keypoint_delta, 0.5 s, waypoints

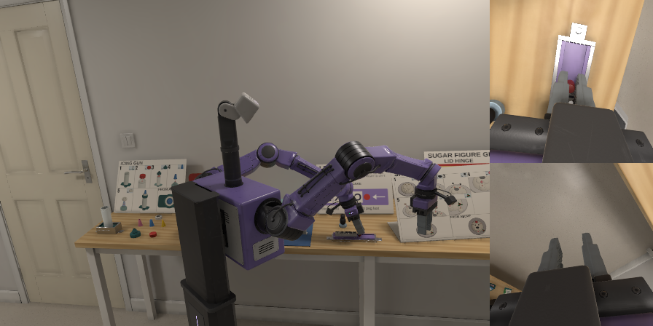R 566 669 1242, 0 100 0, 70 0 71, 31. L 418 794 1508, 35 94 -7, -22 1 -98, 12. Base. Camera 837, -3 29 96, 100 9 0

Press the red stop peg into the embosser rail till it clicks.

R502501501499500499499500499 L501507500501500512495500488 B500500500
